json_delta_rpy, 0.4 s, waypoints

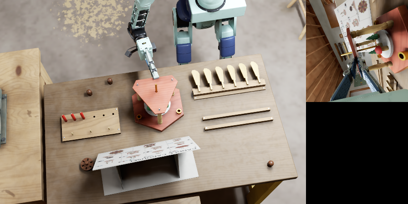R 403 -331 156, 98 18 0, 0 0 -100, 9. Base. Camera 1282 -407 1747, -43 3 -90, 15 99 -4

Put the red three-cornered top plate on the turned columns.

{"arm": {"position": {"x": 0.0, "y": 0.0, "z": 0.2}, "grip": 0.15}, "base": {"forward": 0.0, "left": -0.1, "turn_left": 0.0}}
